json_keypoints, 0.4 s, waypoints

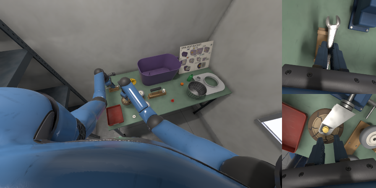R 464 210 142, 5 5 -100, 91 -42 2, 24. L 597 412 69, 14 -26 -96, -88 -48 1, 13. Base. Camera 98 15 853, 51 11 -85, 21 -98 0
{"right": {"points": [457.7, 204.3, 261.8, 443.6, 219.6, 141.6, 483.6, 201.2, 142.6]}, "left": {"points": [580.2, 443.9, 183.5, 582.0, 404.4, 69.0, 611.3, 420.5, 68.7]}, "base": [0.0, 0.0, 0.000]}

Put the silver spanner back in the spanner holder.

{"right": {"points": [467.9, 232.0, 234.7, 448.4, 241.9, 114.7, 487.8, 222.2, 114.8]}, "left": {"points": [589.2, 441.6, 144.8, 583.9, 398.5, 30.0, 629.1, 423.0, 30.2]}}
